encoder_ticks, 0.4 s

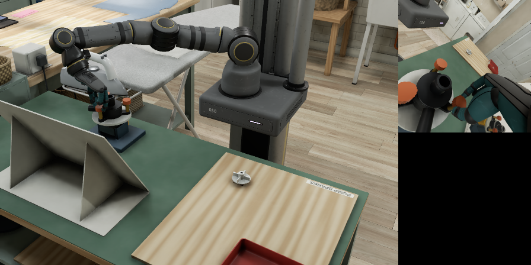R joints 61 78 77 33 -38 107 -108, 465 -280 135, 0 -1 -100, 8 100 -1, 10, tips 14 25 104, 14 57 105, 5 38 52. Torso joints 575. Base. Camera 1377 569 811, -74 -41 -53, -49 87 1
2741,2933,2927,2422,1615,3265,820,10,14,25,104,14,57,105,5,38,52,575,0,0,2048

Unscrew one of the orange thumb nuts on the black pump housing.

2929,2890,2952,2709,1659,3022,1081,13,14,22,104,13,60,105,5,38,52,575,0,0,2048
